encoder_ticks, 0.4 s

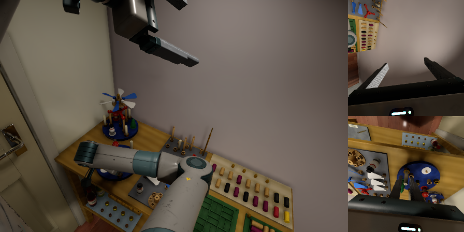R joints 72 -5 -102 112 -137 96 -72, 455 161 884, 46 9 -88, -19 98 0, 25. L joints 135 18 -76 117 77 -94 46, 518 -38 1504, 87 -20 -44, 46 65 61, 128. Torso joints 762. Base. Camera 163 -259 1610, 66 40 -63, 60 -79 12
2871,1991,886,3323,491,3140,1226,25,3587,2251,1189,3374,2925,982,2570,128,762,0,0,2048

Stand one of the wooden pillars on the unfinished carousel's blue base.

2877,1990,893,3329,500,3147,1226,25,3587,2251,1189,3374,2924,982,2570,128,762,0,0,2048
